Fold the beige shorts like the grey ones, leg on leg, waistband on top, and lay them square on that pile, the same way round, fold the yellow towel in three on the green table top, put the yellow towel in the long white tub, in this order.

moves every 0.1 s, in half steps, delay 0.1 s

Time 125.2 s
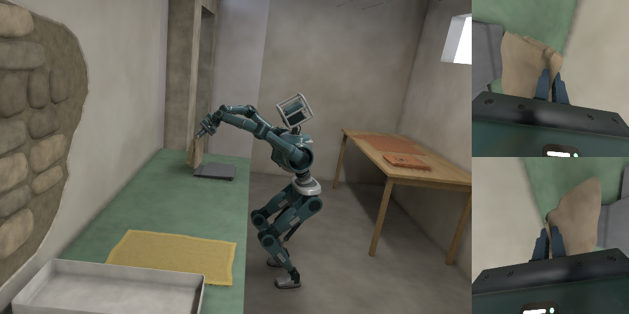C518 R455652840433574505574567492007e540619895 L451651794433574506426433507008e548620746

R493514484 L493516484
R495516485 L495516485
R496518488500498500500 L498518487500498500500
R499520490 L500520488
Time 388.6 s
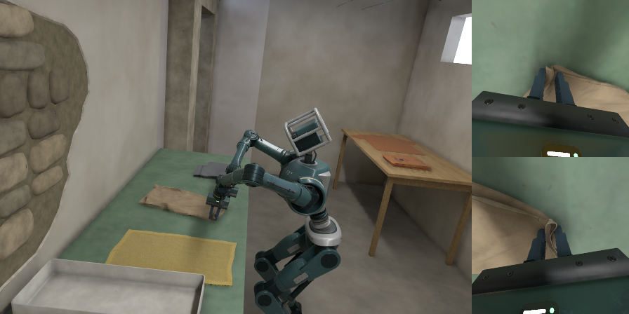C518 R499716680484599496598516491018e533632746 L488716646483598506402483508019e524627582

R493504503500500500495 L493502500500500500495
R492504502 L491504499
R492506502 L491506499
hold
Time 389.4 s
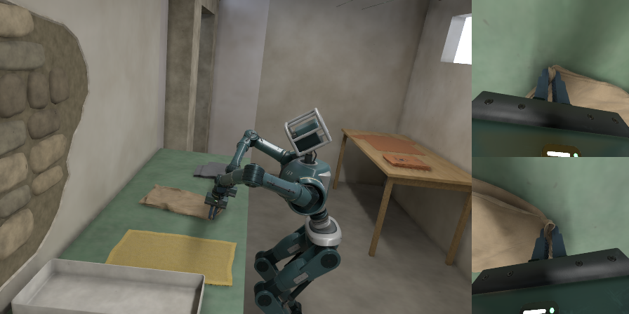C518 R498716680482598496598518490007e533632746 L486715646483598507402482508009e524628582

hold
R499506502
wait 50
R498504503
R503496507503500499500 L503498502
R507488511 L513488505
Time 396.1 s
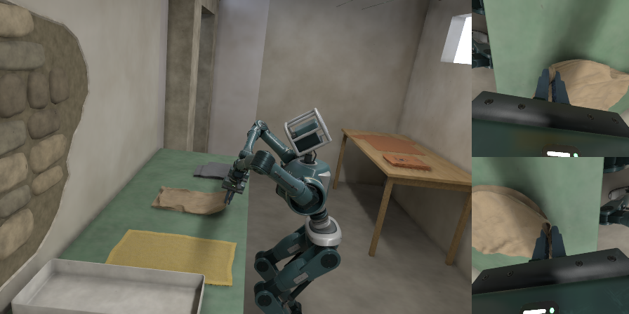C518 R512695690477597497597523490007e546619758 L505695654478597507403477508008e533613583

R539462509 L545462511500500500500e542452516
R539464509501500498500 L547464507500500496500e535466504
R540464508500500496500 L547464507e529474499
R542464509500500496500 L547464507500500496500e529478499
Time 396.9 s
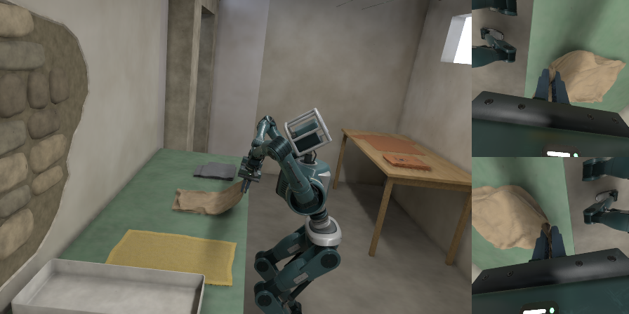C518 R529679693481598497598519490007e558612765 L525679657481598507402481507008e548597585

R540472503500500496500 L545470503500500496500e528484496
R540474503500500496500 L543472502500500496500e526486495
R539474500500500496500 L540474503e526488495
R537476501 L538476502499502497500e525488497
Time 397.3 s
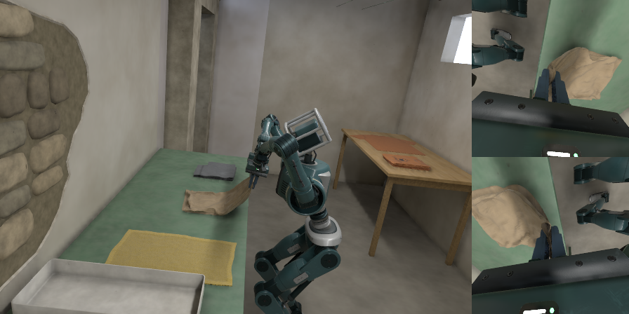C518 R538673693483599497598516490007e563610767 L535673658484599506402484508008e554594585

R535480500499500497500 L536476498e524490496
R533482499499500497500 L533478499500500496500e522490495
R529484499500500496500 L531482500
R524486498 L526486499
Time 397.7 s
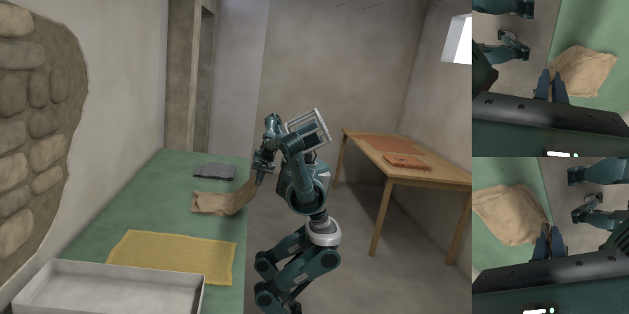C518 R546668693485599497598515490007e567608768 L542668658486599506401486508008e560591583

R514492499 L514492499
hold
hold
hold
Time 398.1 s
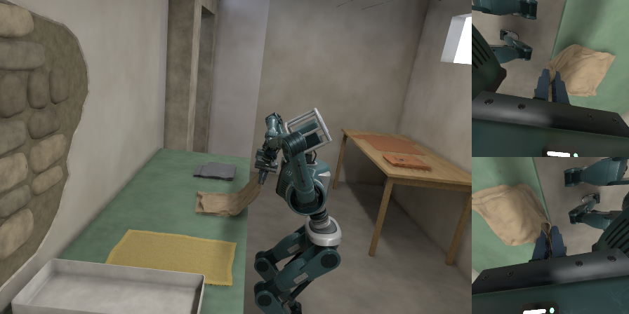C518 R548667693486599497599514490007e568607768 L545667658486599506401486508008e562590583

hold
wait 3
R488492500499500497500 L490492501499500497500
R477484500499500495500 L477484500500500493500
R467478501500500493500 L466478498500500493500
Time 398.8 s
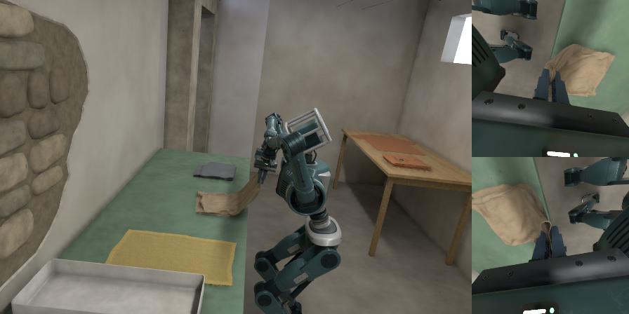C518 R546666693487599497599512490007e568607768 L543666658488599506401487508008e561591583

R463474499500500493500 L463474499500500493500
R461472500498500492500 L461472500500502493500
R462474501498498492500e489500491 L460472501501502491500
R465476500500498493500 L464476502500500493500
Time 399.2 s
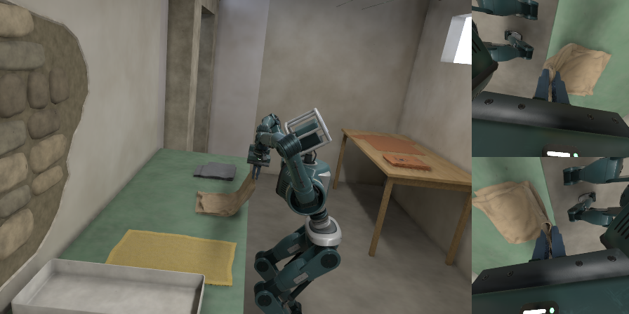C518 R538661693493600495599506490007e564609767 L535660658494600506401493509008e556593582

R472480500499500495500 L474480501499500495500
R484488500 L486488501
hold
hold
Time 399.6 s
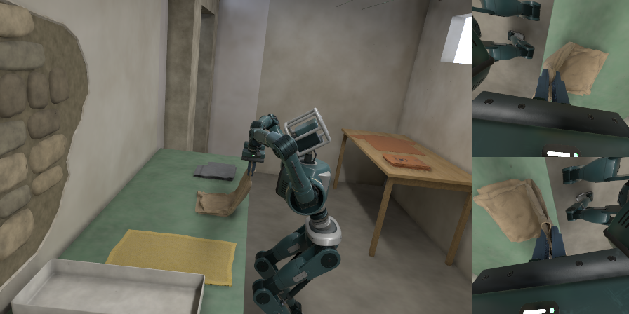C518 R533657693497600495600503491007e562608766 L530657658498600505400497509008e553594583

hold
L500500500
hold
B505500500
B517500500
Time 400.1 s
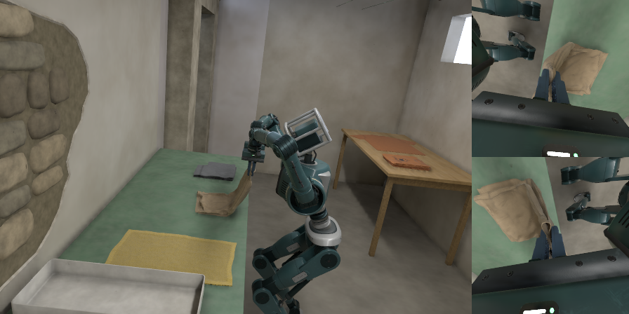C518 R533657693496600495600503491007e562608766 L530657658497600505400497509008e553594583

B533500500
L496502500501500498500 B547500500
B554500500
B554500500
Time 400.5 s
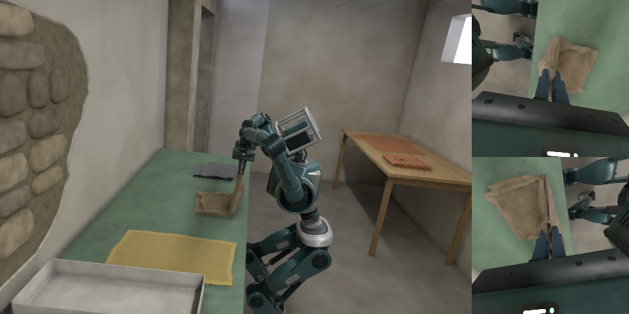C518 R518657694496600495600503491007e550608767 L515657659497600505400497509008e541594584

B549500500
B539500500
B523500500
hold
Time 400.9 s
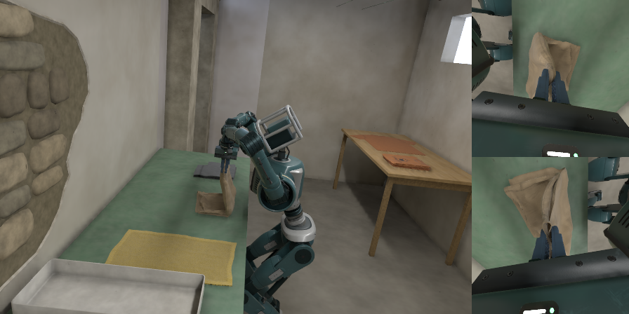C518 R498657696497600495600503491007e529608769 L495657661498600506400498509008e520595586

hold
hold
hold
hold
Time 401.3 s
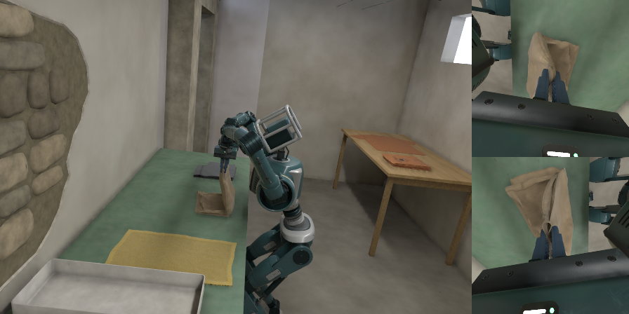C518 R499657696496600495600503491007e528608769 L496657661498600506400497509008e518595586

hold
hold
hold
hold
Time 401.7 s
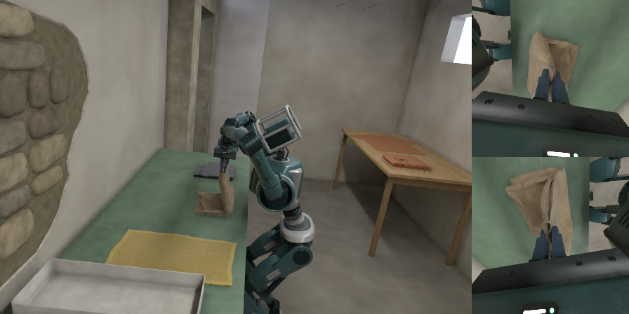C518 R499657696496600495600503491007e528608769 L496657661498600505400497509008e518595586

hold
hold
hold
hold
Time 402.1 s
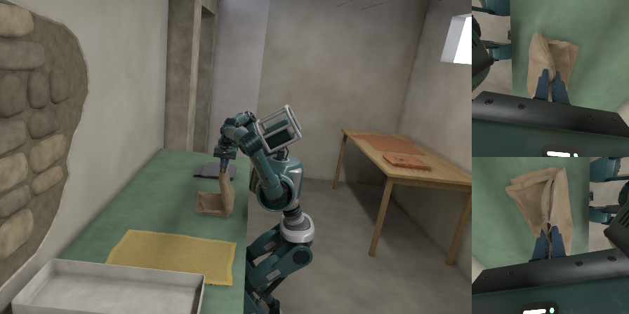C518 R499657696496600495600503491007e528608769 L496657661498600505400497509008e518595586

R493506500499500497500 L493506500499500497500
R488512500500500496500 L487514499500500496500
R483518501500500493500 L481518500499500495500
R481520500500500493500 L481518500500500493500
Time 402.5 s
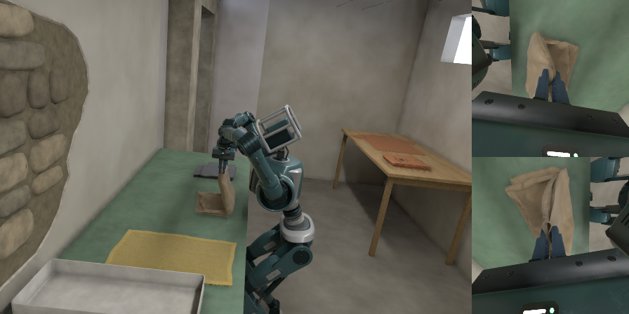C518 R497659696498600495600501491007e526609769 L494659661500600505400499509008e517595587

R478520501500500493500 L480520502500500493500
R478520501500498493500 L478522501500500493500
R477522500500498493500 L477522500500500493500
R476524502498500492500 L475524499500500493500
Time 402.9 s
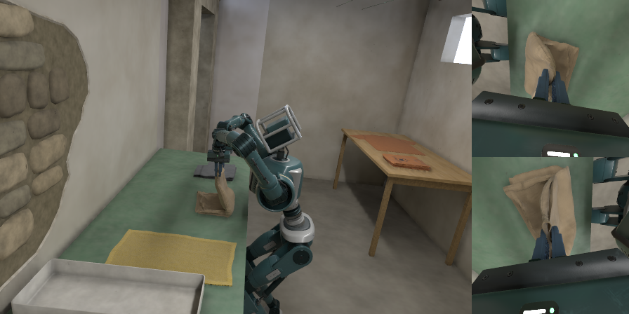C518 R492663697504600494600495491007e522612768 L489663661505600505401505509008e512598588

R474526501499500490500 L474526501501502491500
R472528500499500490500 L471528501499502490500
R472528500499500490500 L471528501499500490500
R471528501499498490500 L471530501499500490500
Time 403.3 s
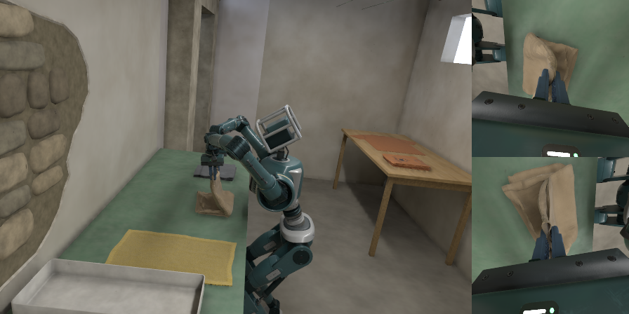C518 R487669697511599493599488491007e517616766 L483669662512599504401512510008e506602590

R470530503499498490500 L471530501499500490500
R468532502499500490500 L469530500499500490500
R468532502500500488500e477516484 L469532500499500490500
R469530500500500488500 L469532500499500490500
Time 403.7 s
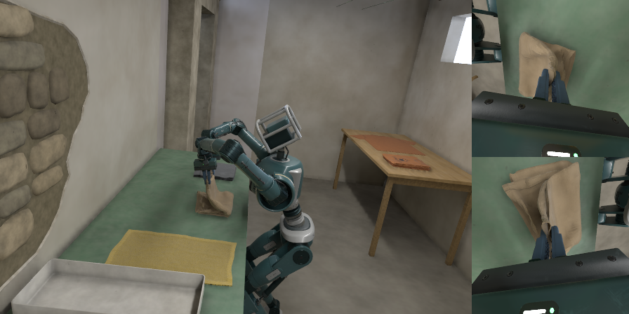C518 R480676697519598493598481492007e512620764 L477675662520598503402519510008e500607593

R469530500499500490500 L468532502499500490500
R468534502499498490500 L468532502500500488500
R468534502500498488500 L468534502500502488500
R467532501500500488500 L467534501499502490500
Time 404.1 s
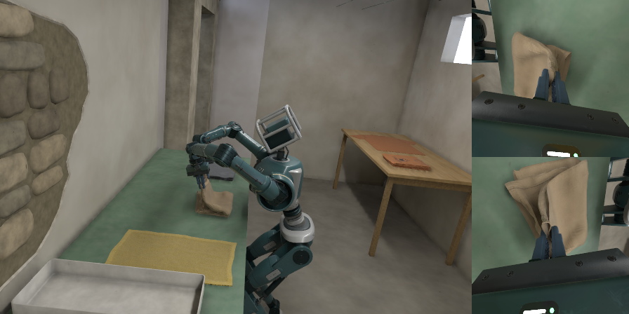C518 R473683698527596492596473493006e507625761 L470682662528596503404528510008e494613597

R468532502499500490500 L468532502499500490500
R470532503499500490500 L468532502499500490500
R468532502499500490500 L470532503499500490500
R468532502499498490500 L471532501499500490500
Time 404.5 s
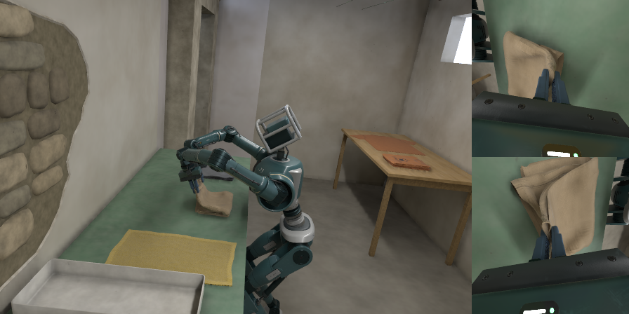C518 R467690698534594492593465493006e501631756 L463689663536593502407535510008e488621602

R471530501499498490500 L471532501499500490500
R471530501499500490500 L469530500499500490500
R471528501499500490500 L470528503501502491500
R471528501499500490500 L472528504500502493500
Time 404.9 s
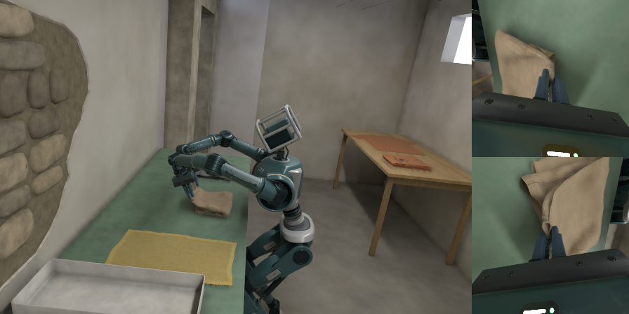C518 R460697699541591491591458494006e497637751 L457696663543590501410542510008e484629608

R474526501500500493500 L473526502500500493500
R475526503500500493500 L476524502500500493500
R476524502500500493500 L476524502500500493500
R477524500500498493500 L477522503499500495500
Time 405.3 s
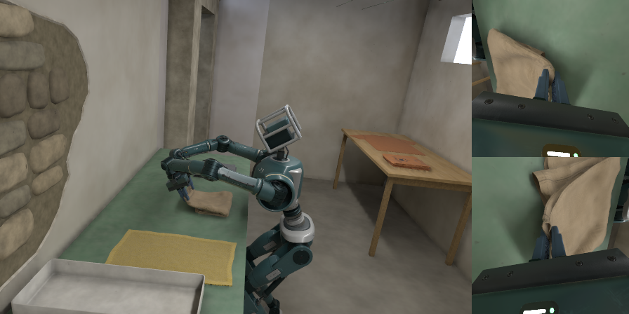C518 R455702699547588491588452495006e493643744 L452702664548588501413548511008e481638614

R478520501500498493500 L478520501499500495500
R480518502 L478518501499500495500
R483518501500500496500 L481518500500500496500
R485514502500500496500 L486516501499500497500
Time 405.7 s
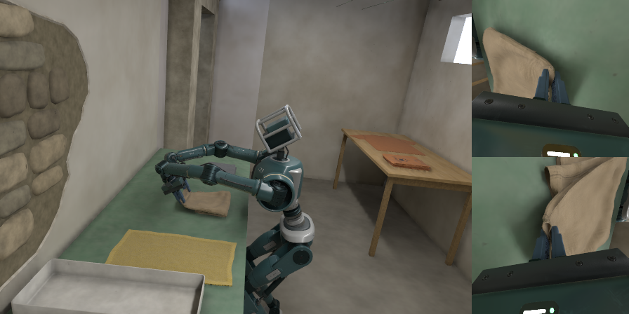C518 R450707700551586491586449495006e490649736 L447706664552585500415552510008e480646622

R491508499
L497502501
hold
hold
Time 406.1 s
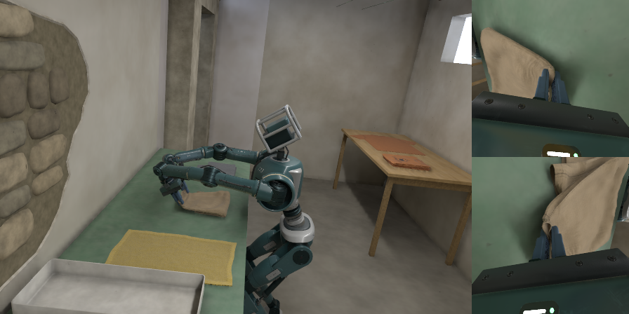C518 R449708700552585491585447495006e489652732 L445707664553585500415552510008e481651626

L499500502501500498500
R500500500
hold
R502502501
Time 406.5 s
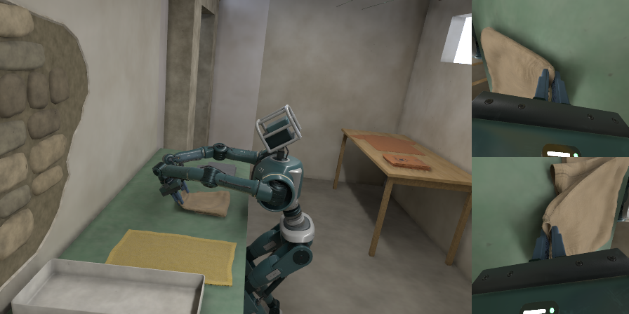C518 R449708700552585491585447495006e489652732 L445708665553585500416553510008e481652627

hold
hold
hold
hold
R498510496499500497500 L498512496
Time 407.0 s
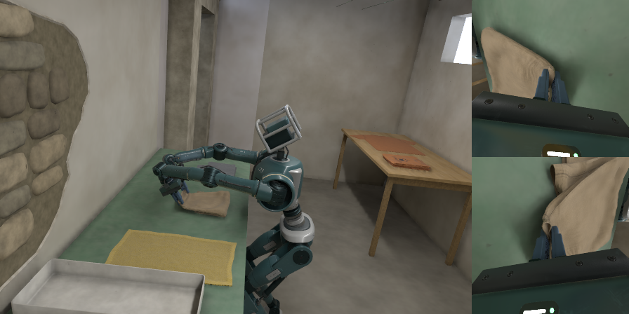C518 R449708700552585491585447495006e489652732 L445707665553585500416553510008e481652627

R494520494 L497522493
R494522494 L496522495
R495514497500500500505 L495514497
L497508498499502502500
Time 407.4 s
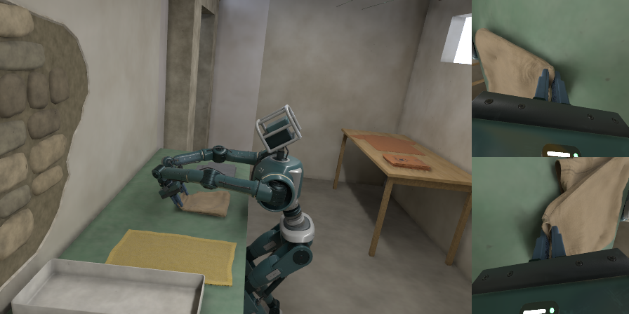C518 R448712699553584491584446495008e489655729 L445711664553585500416553510008e481654628

R498504499 L498504499499502502507
L497500501
R497502501500500500509 L497500501500500500506
hold
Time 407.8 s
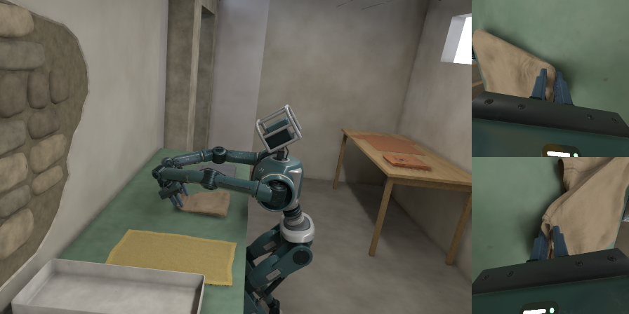C518 R447712699553584491584446495016e489656728 L444712664553585499416552511019e481655629

L498502499
R496500500500500504500 L496502500501498503500
R491500499499500509500 L492500502500498507500
R486498501500502512500 L487498502500500512500
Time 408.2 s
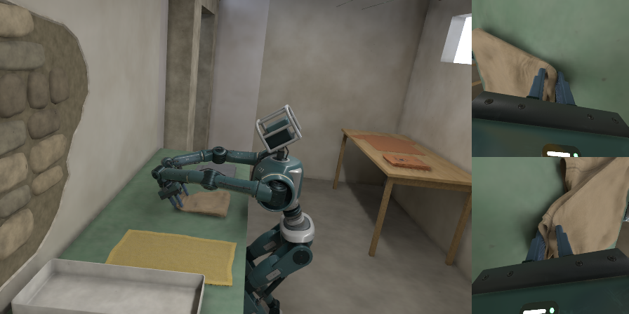C518 R446713699551585491585448496021e489656727 L443712664552586500415551510020e481656629

R483498501502502513500 L481498500501500514503
R480500502502500515500 L478500501502500515500
R480500502501500517500 L478500501502498515500
R480498502501502517500 L480496502501498517497
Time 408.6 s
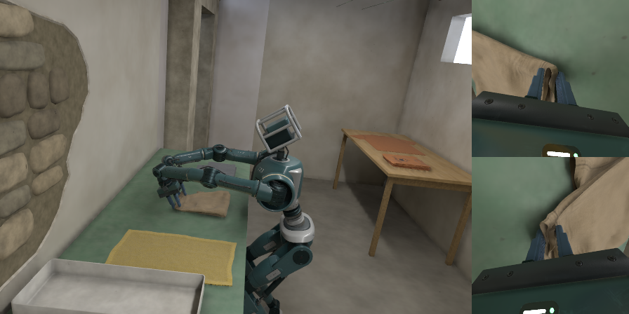C518 R443713699542590492590457495021e489654730 L440712664543590501410542511023e480652626

R480494502501502517500 L480494502500500519500
R484492504502500520500 L484494500502500520500
R489490503500500519504e508468530 L488492500503498518505
R496486502501502517500 L495484501501498517500e502468466
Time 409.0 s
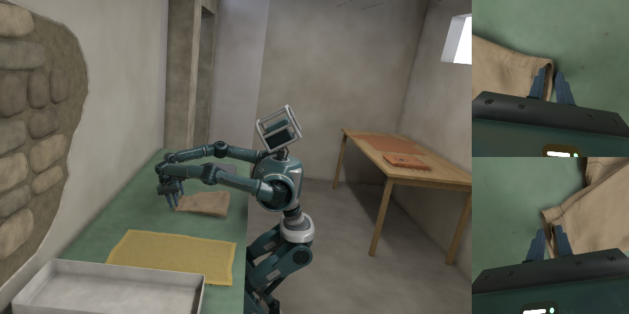C518 R439711700529595492595470493021e490649735 L436711664530595502405529510020e480646622

R500480504501502514503 L499478502501500514506
R500472507501502514500 L502472501501500514500
R502464508501500514500 L503466499501500514500
R504458509501500514500 L503458499502500515500
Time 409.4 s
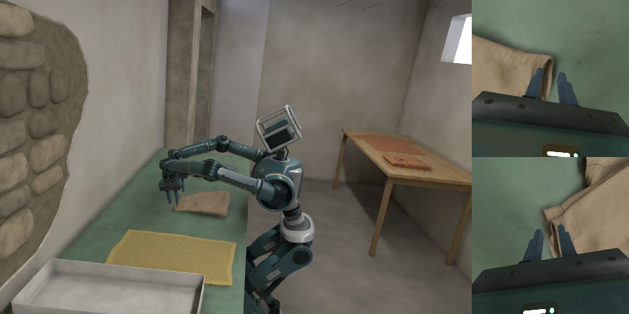C518 R439707701519598493598481492028e492642741 L436706664519598503402518510028e481639615

R504458509501500514500 L503458499503498514500
R503474507 L502474501502498508500
R501490503501500503503 L500490500499500502503
hold
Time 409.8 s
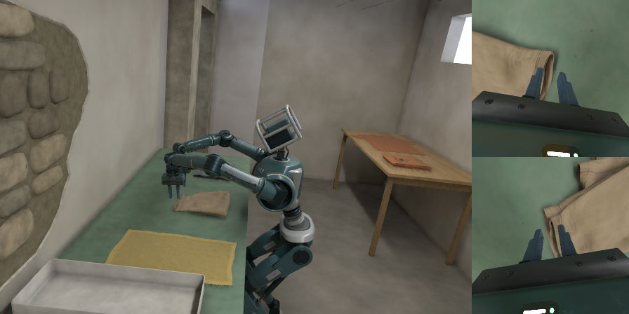C518 R440700703510599494599489492028e496636747 L436699664510599505401510509028e483631610

L500500500500500500500
hold
L500500500
hold
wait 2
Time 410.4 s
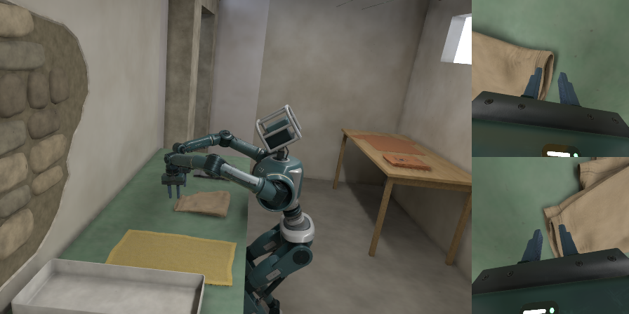C518 R439700703511599494599489492031e496636747 L436699664511599504401510509031e483631610

hold
L503500499
hold
L500500500
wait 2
B498500500
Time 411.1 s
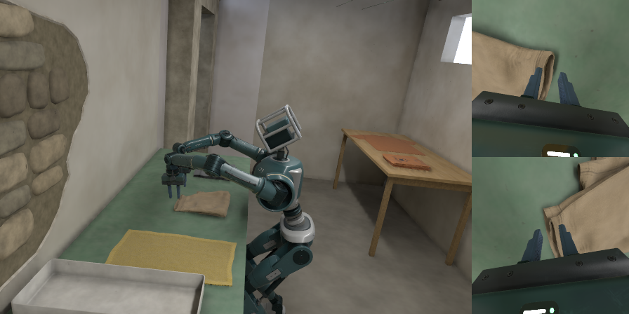C518 R439700703511599494599489492031e496636747 L436699664511599504401510509031e483631610

B491498500
B478494500
B463490500
B451487501
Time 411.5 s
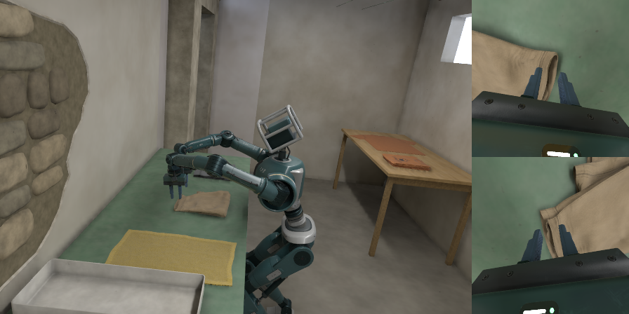C518 R443700703511599494599489492031e500636748 L440699665511599504401511509031e487631611

B446486501
B447486501
B453488500
B465491500
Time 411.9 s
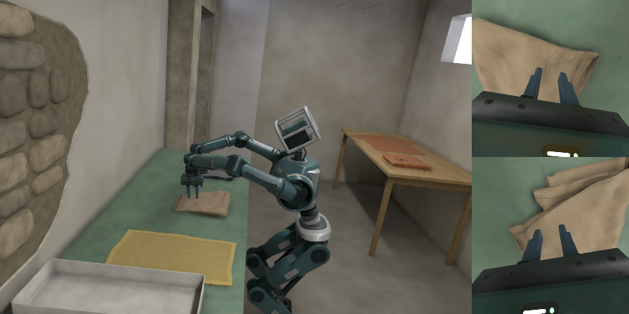C518 R466700707511599494599489492031e522636751 L463699668511599504401510509031e510631614

B480495500
hold
hold
hold
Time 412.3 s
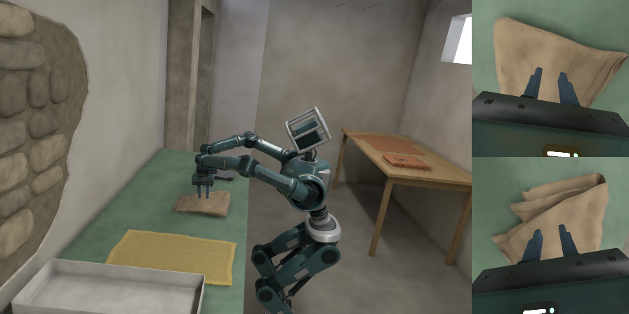C518 R477699708510599494599489492031e533636753 L474699670510599504401510509031e521631616

hold
hold
hold
R513494505502500504505 L513494494500500504505
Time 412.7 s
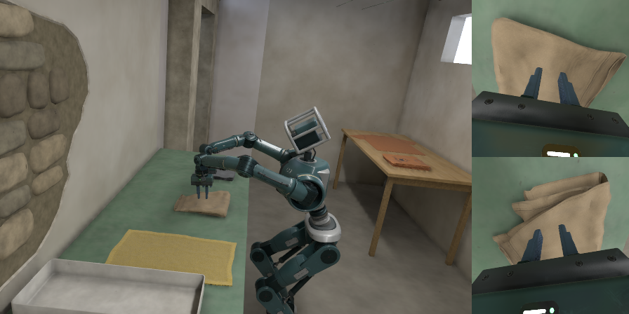C518 R476700708511599494599489492031e532636753 L473699670511599504401510509031e520631616

R528488512504500509513 L526486488498500508514
R540482515504502512500 L536482482497500512500
R545484515504502512513 L542486481496500514511
R550488514505500515500 L547488479496500514500
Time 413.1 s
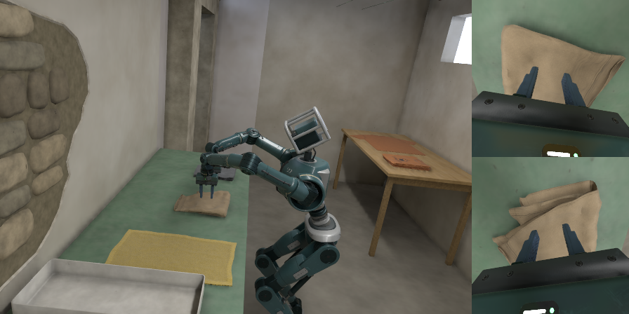C518 R482697711504600496600496491048e536632759 L479697667504600503400503509049e523625611

R556492512505500515507 L552490480498500515506
R559496510504500512500 L557496478499500513500
R561502507503500511500 L558502477498500511500
R561508504502500508500e530480527 L559508479499500506500
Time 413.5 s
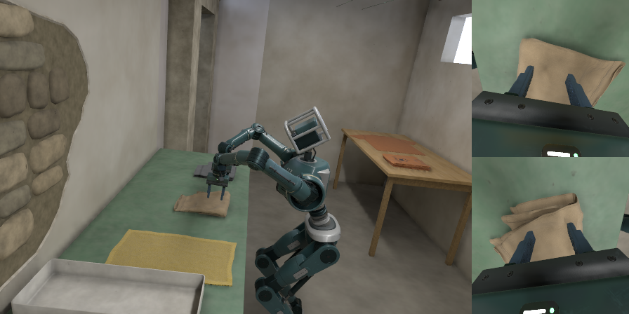C518 R494696713494600500599506492059e544626768 L490695662493600501401493509059e529616602

R559514503501500505500 L557514483500500504503
R547522500 L545522487
R533528499500500500503 L530526492
R519532500 L518532497500500500500
